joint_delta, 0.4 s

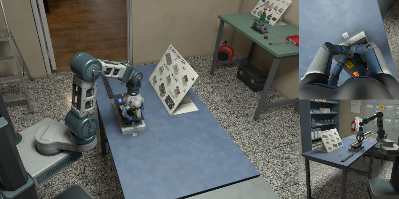R joints 57 -54 5 123 0 53 -77, 456 -152 109, 0 0 -100, 27 96 0, 19, tips 0 -17 157, 19 0 157, 0 21 157, -19 0 157. Torso joints 594. Base. Camera -320 -921 1045, 61 52 -60, 67 -75 3

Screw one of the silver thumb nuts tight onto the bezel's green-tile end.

R438581477528504496980485t500509496i485502493m498480490r517502492
